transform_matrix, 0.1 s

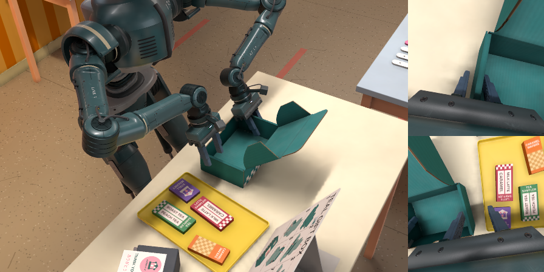R 410 -151 127, 29 0 -96, -3 -100 -1, 53. L 422 119 29, 52 1 -86, 0 -100 -1, 30. Base. Camera 989 -1040 1179, -42 61 -68, 84 54 -3
right matrix: 0.956 -0.032 0.292 0.410 -0.033 -0.999 -0.001 -0.151 0.292 -0.009 -0.956 0.127; gripper: 0.053
left matrix: 0.857 0.002 0.515 0.422 -0.002 -1.000 0.007 0.119 0.515 -0.007 -0.857 0.029; gripper: 0.030
base: 0.000 0.000 0.000

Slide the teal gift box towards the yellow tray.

right matrix: 0.980 -0.103 0.173 0.430 -0.103 -0.995 -0.007 -0.187 0.172 -0.011 -0.985 0.123; gripper: 0.072
left matrix: 0.856 0.001 0.517 0.422 -0.003 -1.000 0.008 0.119 0.517 -0.008 -0.856 0.031; gripper: 0.034
